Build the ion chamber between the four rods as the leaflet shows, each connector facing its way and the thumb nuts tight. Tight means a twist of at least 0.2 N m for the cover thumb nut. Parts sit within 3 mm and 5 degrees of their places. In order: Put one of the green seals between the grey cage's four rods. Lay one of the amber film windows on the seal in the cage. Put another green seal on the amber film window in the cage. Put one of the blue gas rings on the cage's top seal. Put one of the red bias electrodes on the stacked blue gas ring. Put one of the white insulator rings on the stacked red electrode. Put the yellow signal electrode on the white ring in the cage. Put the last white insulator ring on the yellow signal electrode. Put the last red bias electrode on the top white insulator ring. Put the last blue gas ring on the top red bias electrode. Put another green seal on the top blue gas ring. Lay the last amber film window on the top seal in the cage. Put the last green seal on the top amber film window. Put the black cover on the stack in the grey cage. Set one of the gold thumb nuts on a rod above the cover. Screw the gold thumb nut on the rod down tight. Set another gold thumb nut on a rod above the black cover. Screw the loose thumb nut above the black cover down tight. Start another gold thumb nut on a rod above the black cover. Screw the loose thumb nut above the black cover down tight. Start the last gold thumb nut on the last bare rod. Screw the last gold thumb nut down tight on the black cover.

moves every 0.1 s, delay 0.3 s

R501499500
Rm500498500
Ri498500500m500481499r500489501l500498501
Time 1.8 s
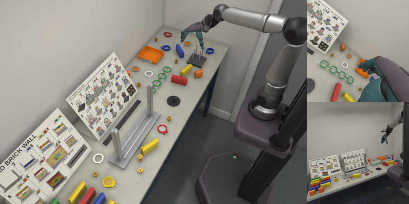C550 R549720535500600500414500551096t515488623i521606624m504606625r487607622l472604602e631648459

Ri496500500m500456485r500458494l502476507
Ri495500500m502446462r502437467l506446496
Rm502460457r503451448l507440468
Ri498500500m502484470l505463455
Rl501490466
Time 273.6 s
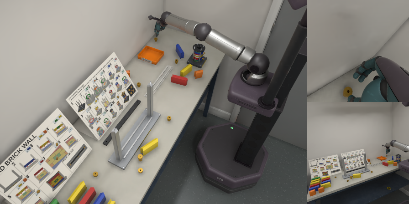C550 R506799670479598499498501600037t515521624i524573626m506572625r490540566l479539559e570728572

hold
R502499500
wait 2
R500507499
R499515499
R498524499
R498526499501500500500
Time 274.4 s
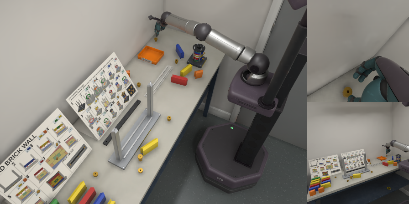C550 R506799670479598499498500600037t515521624i524573626m506572625r490540566l479539559e570728572

R500525499
R500520499
R501514499
hold
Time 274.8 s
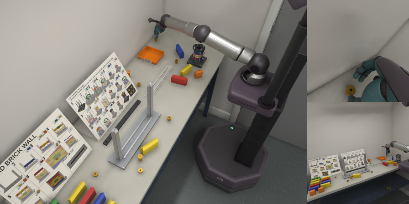C550 R505805670479598499498500600037t515521624i524573626m506572625r490540566l479539559e570732573

hold
R501500499t500504500i500493500m500495500
hold
Rt500504500i500493499m500495500
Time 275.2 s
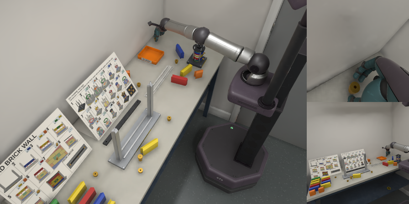C550 R505810670479598500498500600037t515521624i524573626m506572625r490540566l479539559e569736573

Rt500504500i500493499m500495500
Rt500504500i500494500m500495500
Rt500504500m500495500
Rt500499500i500501500m500495500
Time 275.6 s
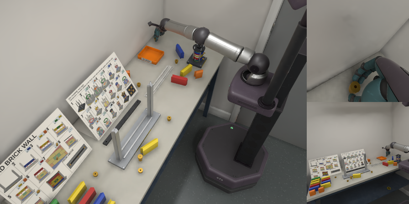C550 R505810670479598500498500600027t515525624i524566626m506567625r490540566l479539559e569736573

Rt500499500m500495500
Rm500497500
Rt501509498i499494499m500497498
Rt501515497i499491498m500495497r500500497l500500497
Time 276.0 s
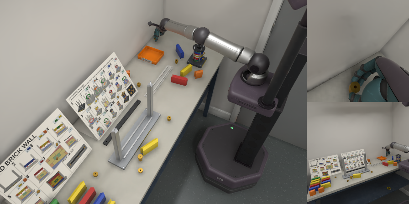C550 R505810670479598500498500600020t515527625i524562626m506561626r490540566l479539559e569736573

Rt501511498i499494499m500496498
Rt501512497i499494498m500495498r500500497l501500497
Rt501514496i499492497r500500497l501501498
Rt501515496m499494497l501501498
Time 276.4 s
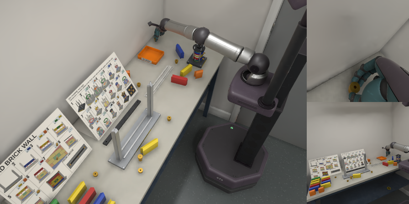C550 R505810670479598500498500600017t515528624i524561625m506559625r490540565l479539558e569736573

Rr500500497l500500498
Rt502515496l500500498
Rt502516495i498491497m500494497r500501497l500500498
Rl500501498
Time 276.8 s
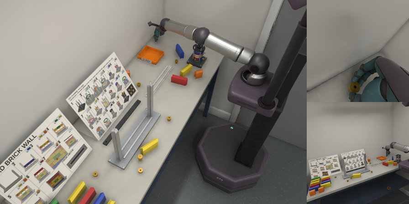C550 R505810670479598500498500600017t515528624i524560625m506559625r490540561l479540555e569736573

R501497500t502517495r500501498
R501488500i498490497m500493497r500501499l500501499
R502477499t502518495r500501499l500501499
R506464493r500501499
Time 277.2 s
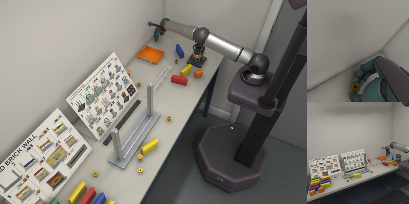C550 R505810670479598500498500600016t515529624i524560625m506559625r490541558l478541552e569736573

R512455486r500501499
R522451478t503520494i498488496m499492497r499501499e497443469
R532452473
R542459469
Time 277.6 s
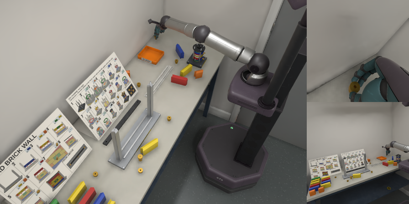C550 R505804670479598500498500600016t515529624i523561626m506559625r490542556l478542551e569732572

R549467467m500492496
R551478467
R549485470
R542492475
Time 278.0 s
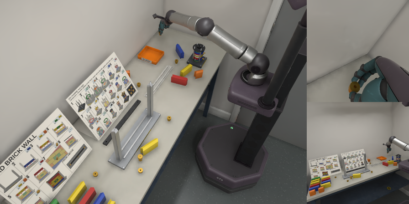C550 R515789662478598500498499600016t515529624i523561626m506558625r489543556l478542551e569713562

R534496481
R522498488
hold
hold
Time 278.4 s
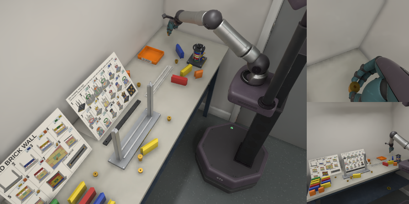C550 R529785653478598500498499600016t515529624i523561626m506558625r489543556l478542551e575696553

R502499499
hold
Rt502520493m500493497
hold
R501497500
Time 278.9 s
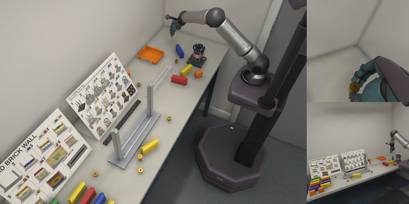C550 R533785650479598500498500600016t515529624i523561626m506558625r489543556l478542551e577692551

R501493500e499495500
R501487500e499490500
R501482500e499483501
R501477500e499478501
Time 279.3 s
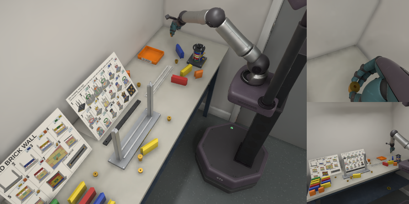C550 R533784650479598500498500600016t515529624i523561626m506559625r489543556l478542551e577692551

R501472500e499474501
R501466500e500470500
R501463499e501468499
R501465499t501520494i498487495m499493497e501469499
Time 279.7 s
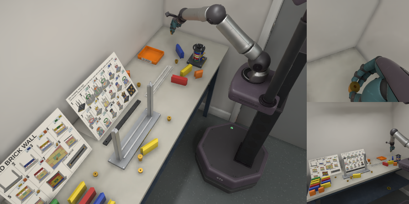C550 R533779650479598500498500600016t515529624i523561626m506559625r489543556l478542551e577687551

R501468499e500471500
R502470500e499472500
R501470500e499472501
R501469500e499471500
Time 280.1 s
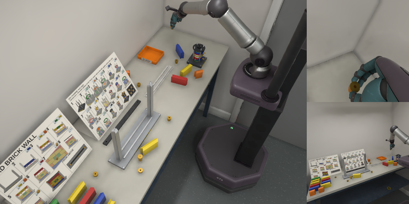C550 R533768650479598500498500600016t514529624i524560626m506559625r489543556l478542551e578678551

R501468500e500471501
R501469500e500472500
R501472500e499474501
R502472499e499473501
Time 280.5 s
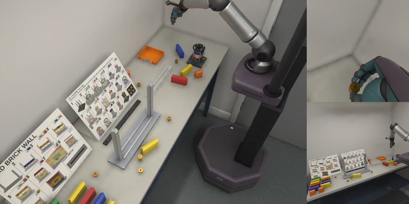C550 R533759650479598500498500600016t514529624i524560625m506559625r489543556l478542551e578669551

R502472499t504520493m500494497e499473501
R502472499e499473501
R501472500e499473501
R501471500e499473501
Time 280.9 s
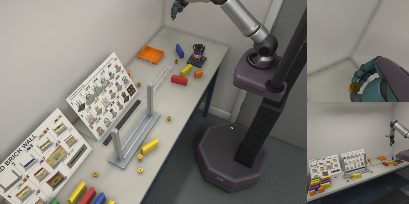C550 R533750650479598500498500600016t514529624i524560625m506559625r489543556l478542551e578660551

R501471500e499473501
R501470500e499473500
R501471500e499473501
R501469500e499472500
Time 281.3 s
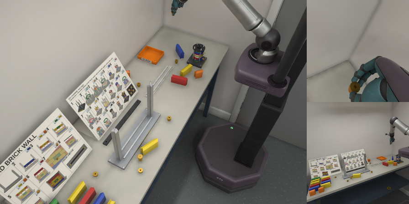C550 R533742650479598500498500600016t514529624i524560625m506559625r489543556l478542551e578651551

R501470500e499472501
R502469500e500471500
R501471499e499472501
R502470499e499472501
